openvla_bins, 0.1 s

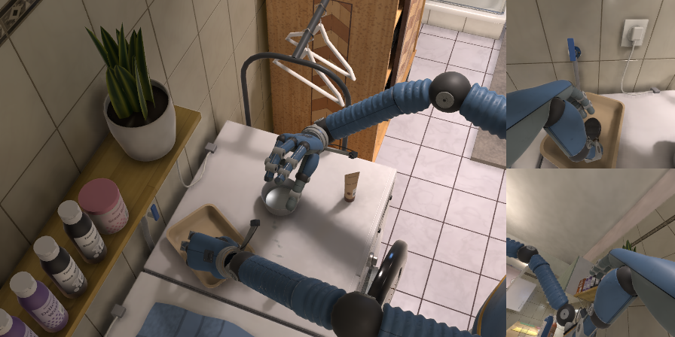R 85 59 1658, -43 84 -32, -29 -46 -84, 152, tips 27 -14 197, 42 164 200, 11 164 200, -18 65 107. L -111 240 1881, 16 10 98, 97 14 -18, 82, tips 27 -21 198, 42 -128 200, 11 -131 200, -19 -65 106. Camera 1728, -7 -57 -82

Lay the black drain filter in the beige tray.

128 128 128 128 128 128 253 128 128 128 128 128 128 128 128 128 128 128 128 135 124 114 128 128 128 174 128 128 128 128 128 128 128 128 128 128 128 128
